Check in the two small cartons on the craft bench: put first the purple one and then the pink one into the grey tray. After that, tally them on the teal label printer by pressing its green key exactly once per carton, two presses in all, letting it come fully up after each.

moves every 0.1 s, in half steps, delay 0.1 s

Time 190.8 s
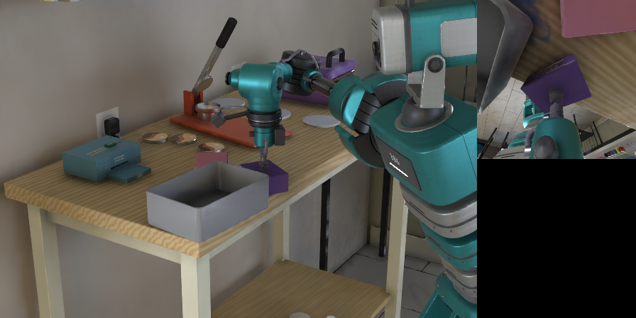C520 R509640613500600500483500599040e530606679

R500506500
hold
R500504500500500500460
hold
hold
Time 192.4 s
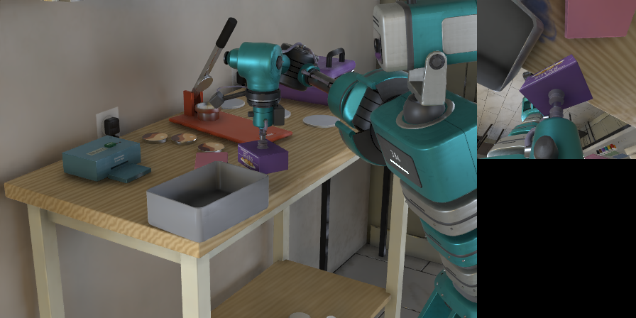C520 R507623610500600500472500596000e525598675

R457436437500468500500e442446438
R446464422500466500500e437454427
R441490415500468500500e440466424
R443508419500472500500e448480430
R458522440499482502500
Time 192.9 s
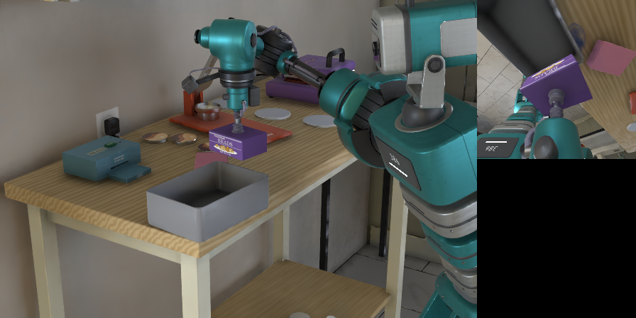C520 R493614590501600500445500583000e509587655

R474528465499492502500
R488518486
hold
hold
hold
hold
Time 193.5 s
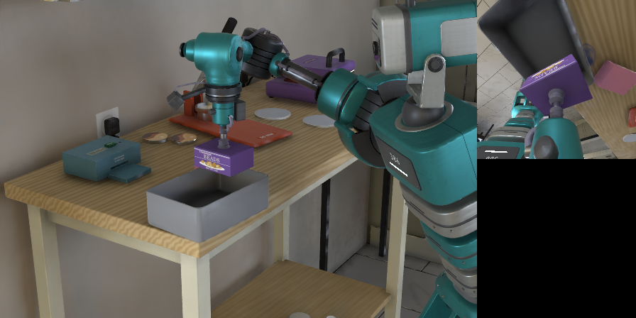C520 R490618585500600500442500581000e506588652

R502516501
R502536501
R502558501500498500500
R502574501
R500570500
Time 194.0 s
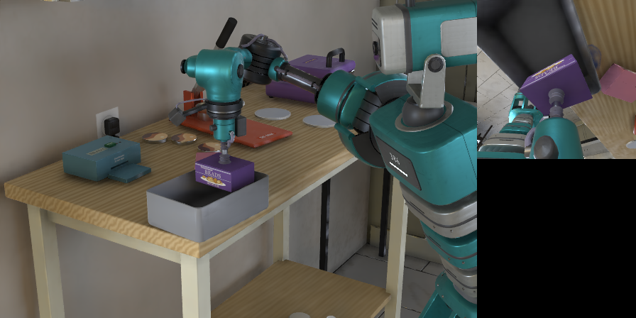C520 R490630585500600500441500581000e505593653

R500554500
R500536500
R500524500500500500530
R500512500
hold
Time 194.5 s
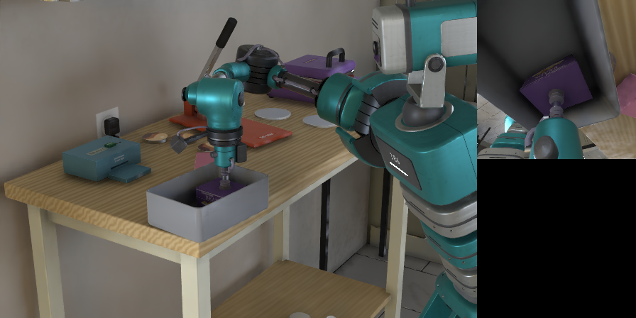C520 R490639585500600500441500581000e505597654

hold
hold
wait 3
R500488500
R499470504e505484504
R497448518e514476511
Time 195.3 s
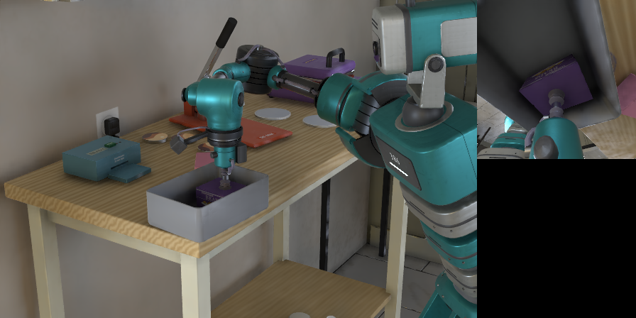C520 R490638585500600500441500581040e505596654

R492432537
R489440564
R484456588
R479478600
R479494604
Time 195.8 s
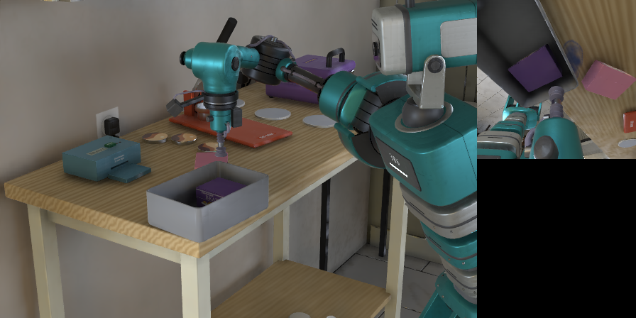C520 R487624602500600500441500581040e515595666

R480504603
R483512595
R487520570
R491522541
R495514516
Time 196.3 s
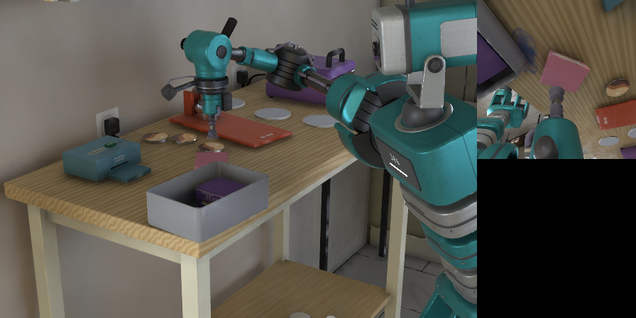C520 R482626625500600500441500581040e525602675

R499506504
R500502500
hold
R498502499
R500514500
R500528500
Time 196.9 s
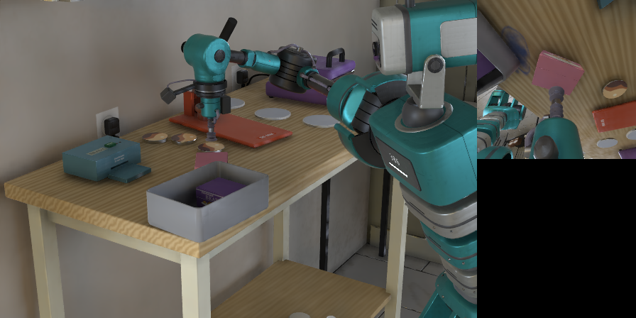C520 R482628627500600500441500581040e527603677

R500540500
R500544500
R500536500
R500526500
R500518500
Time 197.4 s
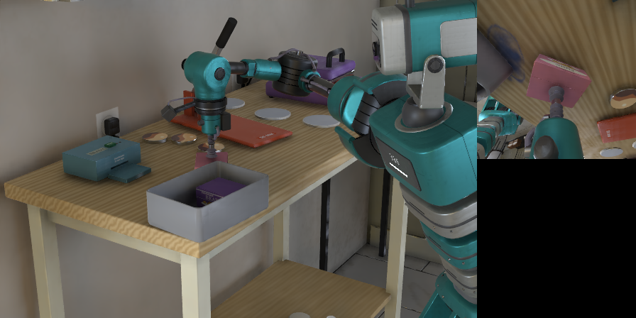C520 R482638627500600500441500581040e528606678

R500512500
R500508500
hold
hold
R500502500500500500460
hold
R500504500
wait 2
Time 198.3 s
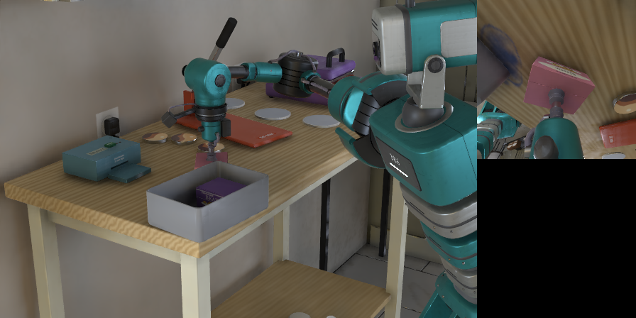C520 R482640627500600500441500581040e528606678

hold
hold
hold
hold
hold
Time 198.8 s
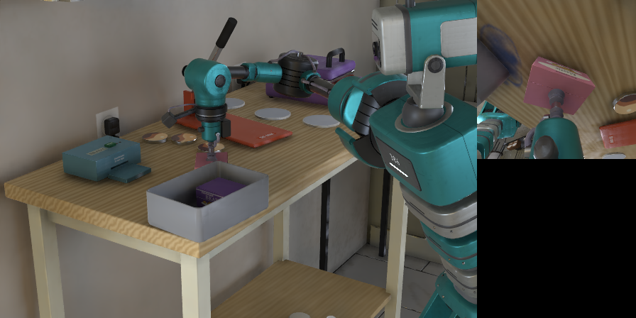C520 R482640627500600500441500581000e528606678

hold
hold
R500488500e499492502
R501468498e497486500
R501440496500498500500e493482492
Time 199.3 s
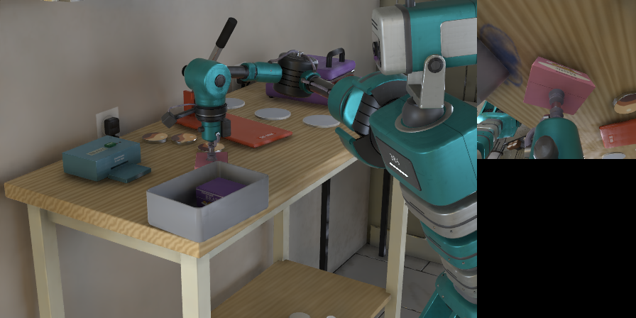C520 R482639627500600500441500581000e528605678

R499418492500492500500e487474488
R496416472500482500500
R495426451500470500500
R494444432500464500500
R492462424500462500500
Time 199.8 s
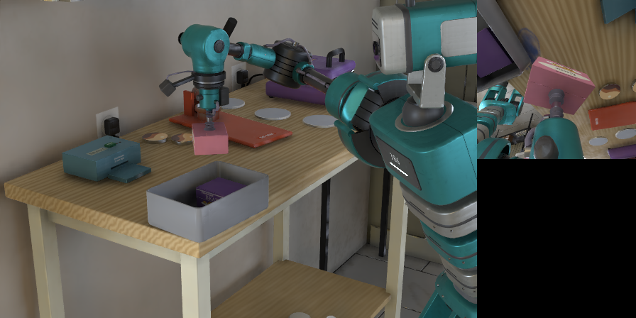C520 R481619619500600500428500570000e520596670

R492478418500462500500
R492486414500464500500
R491494413500464500500e459474441
R492498414500462500500
R492500414497462500500
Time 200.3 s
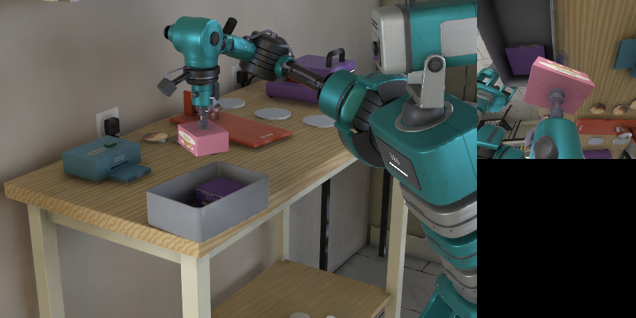C520 R479614596500600501408500540000e507589653

R491504413497464500500
R491508413500466500500
R491512416500470500500
R494518435499480502500
R496520459499492502500
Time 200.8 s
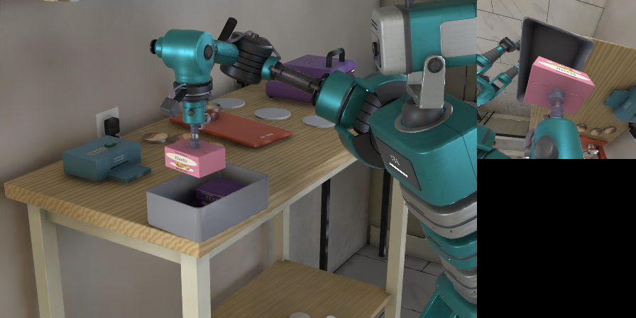C520 R477616574501600500401501511000e500587638

R499512482
hold
hold
hold
R500500500
R500502500
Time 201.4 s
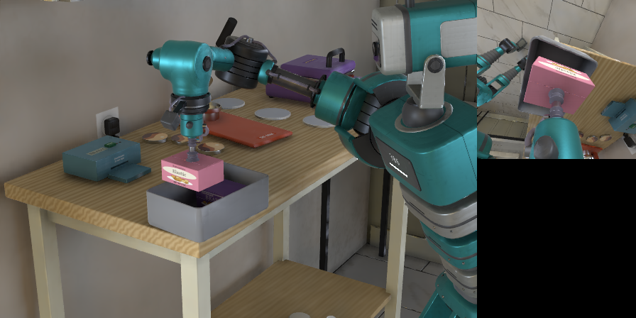C520 R476618568500600500400500507000e498588633

R502516501
R502534501e500508507
R502558501
R500574500500498500500
R500570500
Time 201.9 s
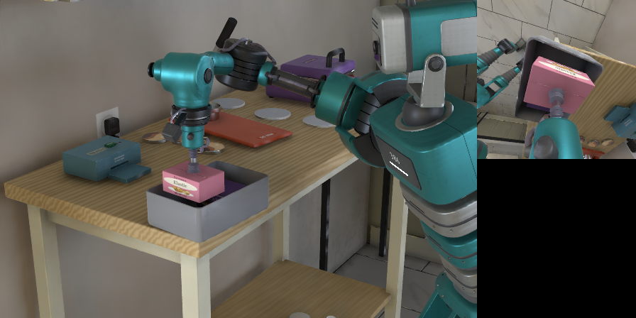C520 R477628568500600500400500507000e497593635

R500554500
R503536500
R500524500500500500530
R500512500
hold
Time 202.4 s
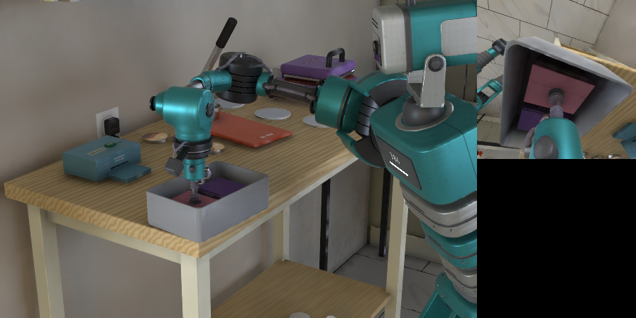C520 R477639568500600500400500506000e496597636

hold
hold
hold
R500490500
R498472503
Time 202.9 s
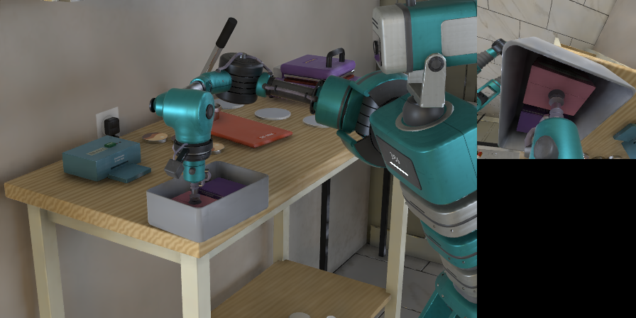C520 R477639568500600500400500506040e496597636

R489448514501502506500
R479432531502502511500
R465438553503502520500
R453450572504504528500e528472546
R446466582506504532500e534480558
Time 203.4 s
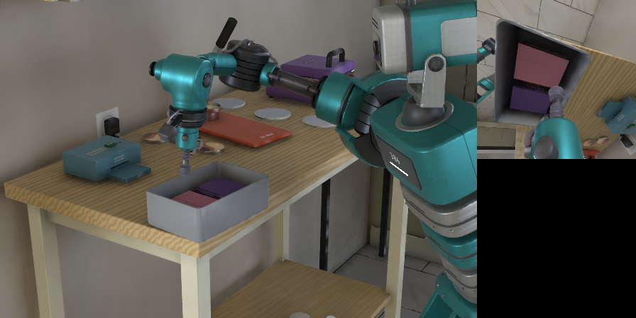C520 R469624579485599502401485508040e501590643

R442478586505504534500
R441486588505504534500
R441492588506506535500
R442496586506506535500
R442498586506504535500
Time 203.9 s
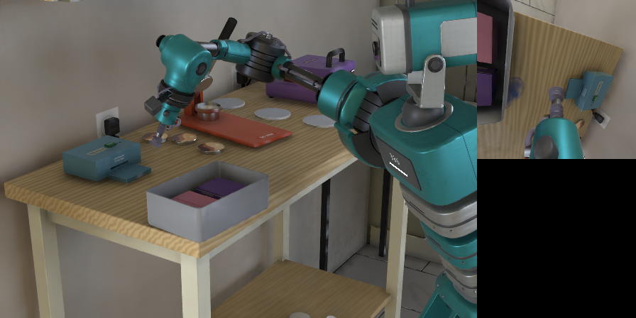C520 R453620604455589508412454511040e510592659

R439500587503504535500
R439504587503504535500
R442506586506504535500
R442506586506504535500e531516531
R442510584503504530500
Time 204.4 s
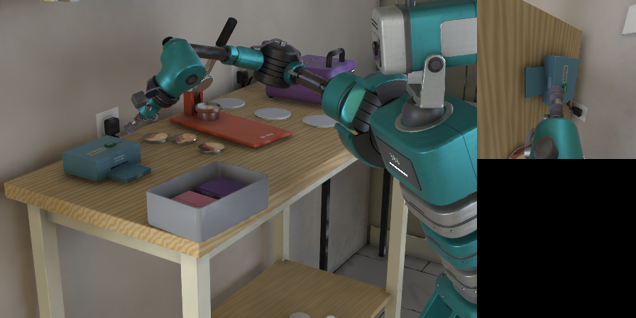C520 R436621628429569513432428511040e519598670

R445514576503504522500
R456522555502502514500
R471522531
R486512515
R496504505
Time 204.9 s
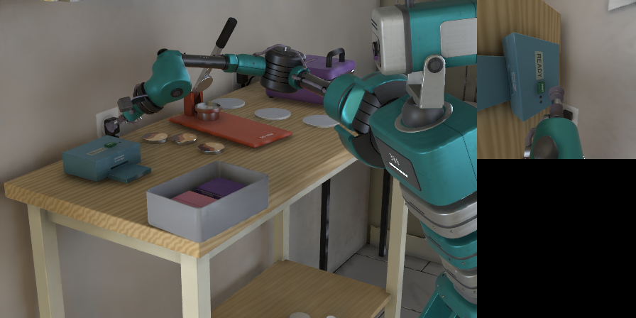C520 R426626641422561515441420512040e521602672

hold
hold
R497512500
R494524501
R492526501
R493524502
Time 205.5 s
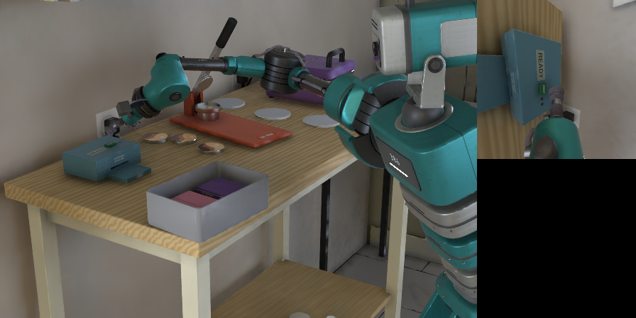C520 R425629641422561515441420512040e520603672

R494522501
R494520501
R494514501
hold
R503496500
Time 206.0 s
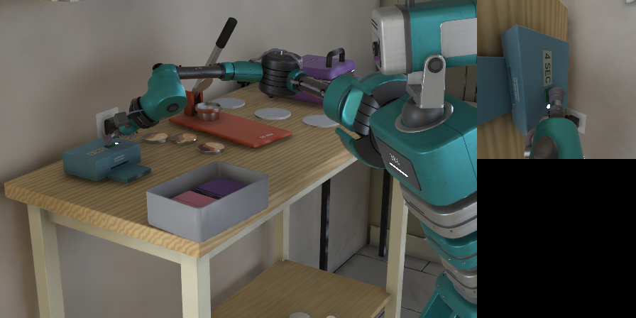C520 R423634641422560515441420512040e519604671

R506486499
R506480499
R506480499
R503488500
R500498500
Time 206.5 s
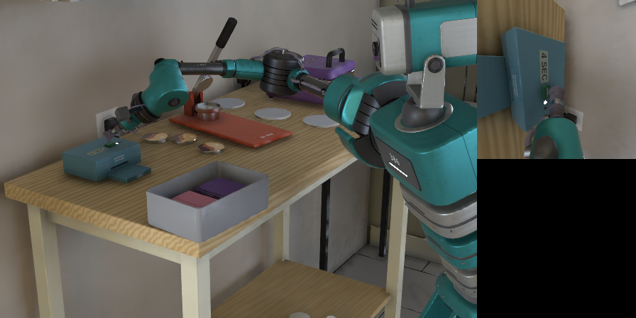C520 R425630641422561515441420512040e520603672

R497508500
R496516502
R494518501
R494518501
R497512500
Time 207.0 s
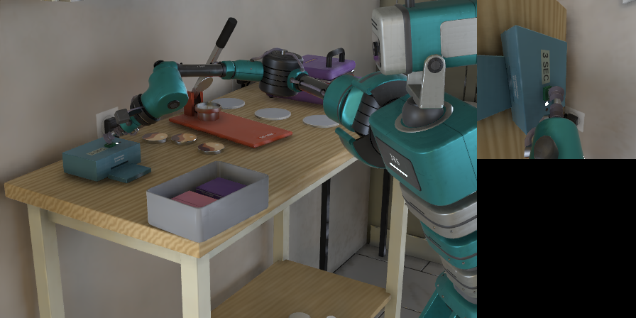C520 R424633641422561515441420512040e519604671

R497508500
hold
hold
hold
R503492500
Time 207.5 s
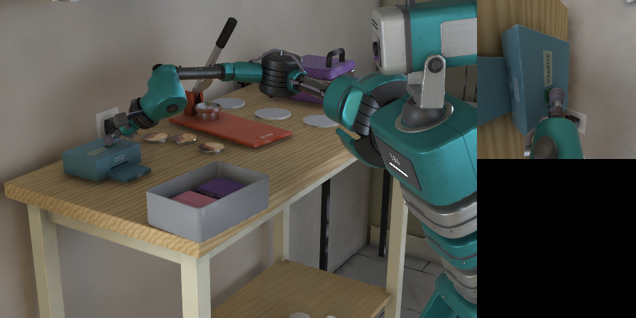C520 R423634641422560515441420512040e519604671

R508476499
R520452497
R532432494
R551424489
R562428487
